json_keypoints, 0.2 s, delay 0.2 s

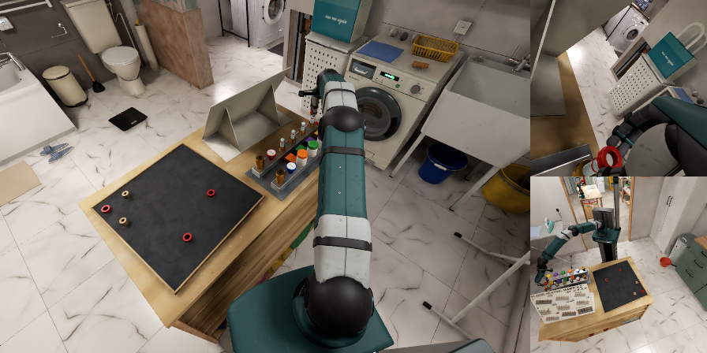R 773 -326 136, 0 0 -100, 90 -43 0, 23, tips 15 26 124, 24 64 125, 6 63 125. Base. Head -18 52. Camera 12 149 778, 59 -19 -79, -31 -95 0
{"arm": {"points": [773.2, -325.6, 256.2, 754.1, -316.6, 136.1, 792.8, -335.1, 136.3], "thumb": [15.1, 25.8, 124.3], "index": [23.7, 64.1, 124.8], "middle": [6.1, 63.3, 125.1]}, "base": [0.0, 0.0, 0.000], "head": [-0.317, 0.905]}

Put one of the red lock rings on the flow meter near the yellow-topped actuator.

{"arm": {"points": [774.9, -326.4, 252.0, 762.7, -320.5, 132.0, 787.9, -332.5, 132.1], "thumb": [15.3, 40.1, 120.9], "index": [22.8, 59.2, 123.6], "middle": [6.1, 55.1, 121.9]}, "base": [0.1, 0.0, 0.000]}
